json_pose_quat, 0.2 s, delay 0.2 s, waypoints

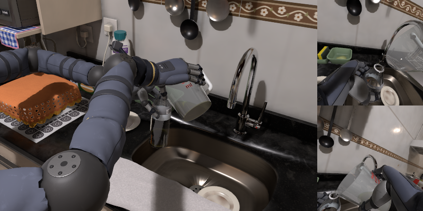R 663 179 285, 44 39 -81, 86 7 51, 93, tips 15 -7 124, 20 103 125, 4 99 126, -12 95 122, -28 97 106. L 633 273 152, 57 -51 -64, -64 -77 4, 56, tips 18 -8 124, 21 -79 125, 4 -78 126, -12 -74 121, -27 -73 109. Camera 445 -491 635, 20 84 -51, 98 -21 3
{"right": {"position": [0.663, 0.179, 0.285], "rotation": [0.049, 0.608, 0.731, 0.306], "gripper": 0.093, "thumb": [0.015, -0.007, 0.124], "index": [0.020, 0.103, 0.125], "middle": [0.004, 0.099, 0.126], "ring": [-0.012, 0.095, 0.122], "little": [-0.028, 0.097, 0.106]}, "left": {"position": [0.633, 0.273, 0.152], "rotation": [0.163, 0.854, -0.301, 0.392], "gripper": 0.056, "thumb": [0.018, -0.008, 0.124], "index": [0.021, -0.079, 0.125], "middle": [0.004, -0.078, 0.126], "ring": [-0.012, -0.074, 0.121], "little": [-0.027, -0.073, 0.109]}}

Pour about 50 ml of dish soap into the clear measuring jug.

{"right": {"position": [0.661, 0.180, 0.291], "rotation": [0.079, 0.602, 0.740, 0.290], "gripper": 0.078, "thumb": [0.015, 0.023, 0.126], "index": [0.021, 0.094, 0.127], "middle": [0.005, 0.090, 0.126], "ring": [-0.012, 0.093, 0.122], "little": [-0.028, 0.098, 0.106]}, "left": {"position": [0.633, 0.273, 0.153], "rotation": [0.162, 0.855, -0.299, 0.392], "gripper": 0.041, "thumb": [0.018, -0.039, 0.119], "index": [0.021, -0.062, 0.122], "middle": [0.004, -0.068, 0.124], "ring": [-0.012, -0.071, 0.120]}}
